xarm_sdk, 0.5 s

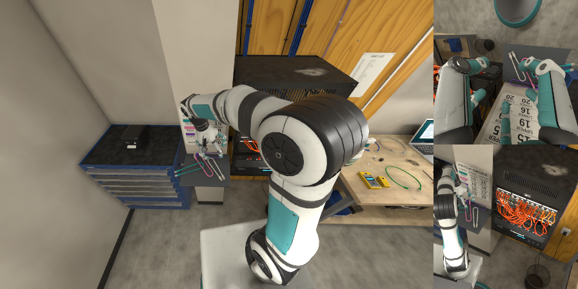R 486 123 1288, 0 -28 -96, 87 47 -14, 90, tips 0 -59 147, 48 -16 147, 29 41 147, -29 40 147, -48 -16 147. Base. Camera 21 176 1813, 68 -10 -73, -15 -99 0
arm.set_servo_cartesian([486.1, 123.1, 1288.4, -171.9, 14.2, 120.1])
arm.set_gripper_position(483)
arm.move_thumb(0.0, -58.8, 147.0)
arm.move_index(47.7, -15.7, 147.0)
arm.move_middle(29.5, 40.5, 147.0)
arm.move_ring(-29.2, 40.4, 147.0)
arm.move_little(-47.7, -15.7, 147.0)
base.move(0.0, 0.0, 0.0)

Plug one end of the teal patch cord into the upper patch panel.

arm.set_servo_cartesian([506.3, 200.6, 1211.1, -182.8, 21.4, 96.9])
arm.set_gripper_position(266)
arm.move_thumb(0.0, -39.2, 146.1)
arm.move_index(26.1, -8.1, 146.1)
arm.move_middle(16.3, 22.0, 146.1)
arm.move_ring(-16.1, 22.0, 146.1)
arm.move_little(-26.1, -8.2, 146.1)
